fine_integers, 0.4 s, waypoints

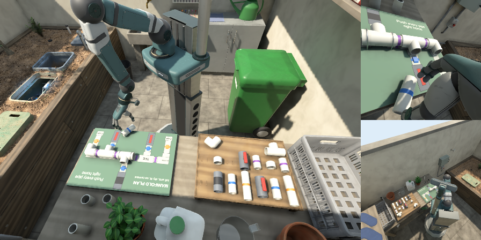R 406 53 967, -10 14 -99, 99 -11 -12, 70, tips 15 5 125, 24 89 126, 7 91 125. Base. Camera 537 697 1732, -39 -47 -79, -75 67 -2
40622,5299,96748,-22176,-19747,-188,7023,1517,479,12454,2378,8930,12554,672,9073,12537,0,0,0

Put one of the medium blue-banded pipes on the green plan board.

40131,4226,96577,-24096,-11236,22,6504,1517,785,12464,2379,8740,12569,674,8717,12536,0,1,0
